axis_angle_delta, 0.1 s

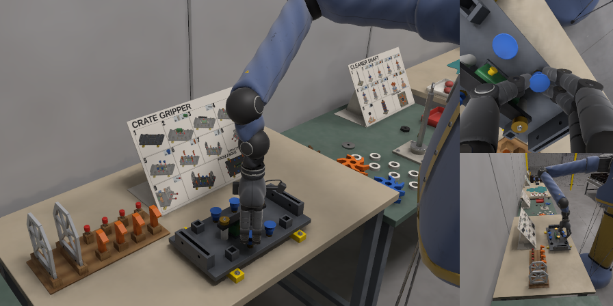R 541 -169 75, -2 7 -100, -27 96 7, 12, tips 0 -17 176, 15 19 177, -15 17 177. Base. Camera 273 826 919, 27 -82 -50, -95 -32 1

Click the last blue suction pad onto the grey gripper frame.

position: 0.0 0.0 -0.7; gripper: 0.0; thumb: 0.0 1.4 -0.6; index: 0.0 -1.3 -0.5; middle: 0.0 -1.1 -0.4
base: 0.0 0.0 0.0
